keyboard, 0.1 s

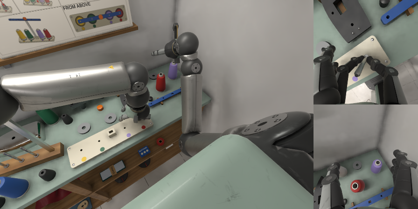R 59 380 636, -18 59 79, 97 0 23, 126, tips 0 -75 145, 23 74 147, 0 74 147, -23 74 147. L -83 540 355, -10 96 28, 99 13 -11, 2, tips 0 10 144, 23 -79 145, 0 -9 147, -23 -79 145. Base. Camera 588, 0 78 62, 100 0 0

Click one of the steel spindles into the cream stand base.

L> f2 x2
